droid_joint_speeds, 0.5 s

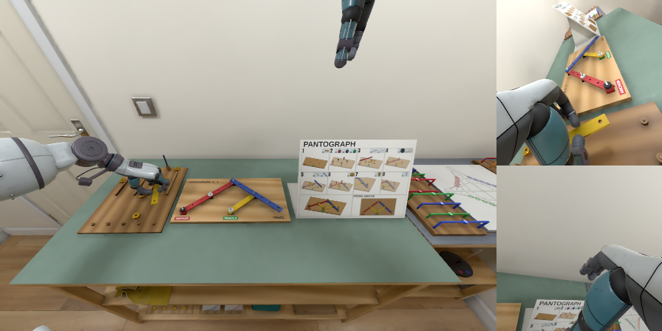R joints 138 29 -73 101 77 -105 74, 689 -13 528, 0 0 -100, 99 -11 0, 119, tips 21 -14 152, 30 130 154, 6 130 155. L joints 114 101 -105 111 119 -46 -58, 504 536 59, 5 -4 -100, -63 77 -6, 6, tips 24 -39 133, 26 -75 136, 9 -55 80. Torso joints 452. Base. Camera 210 30 569, 72 27 -63, 35 -94 0

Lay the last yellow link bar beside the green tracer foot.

[-0.01, 0.00, 0.00, 0.00, 0.00, 0.00, 0.00, 0.00, 0.000, 0.000, 0.000, 0.000, 0.000, 0.000, 0.000, 0.000, 0.000, -0.01, -0.13, 0.06, 0.48, -1.02, 0.27, 1.57, 1.00, 0.000, 0.000, 0.000, 0.000, 0.000, 0.000, 0.000, -0.002, -0.003, 0.003, 0.000, 0.000, 0.000]
